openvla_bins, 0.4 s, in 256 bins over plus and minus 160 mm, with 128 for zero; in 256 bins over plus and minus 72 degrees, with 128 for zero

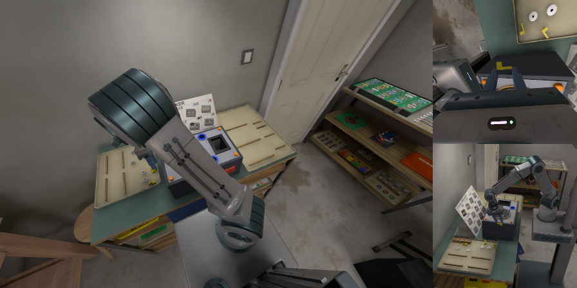R -279 89 646, 18 81 56, -30 -50 81, 31. Base. Camera 1600, 0 -64 -77

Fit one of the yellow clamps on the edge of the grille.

150 119 115 134 156 122 0 128 128 128
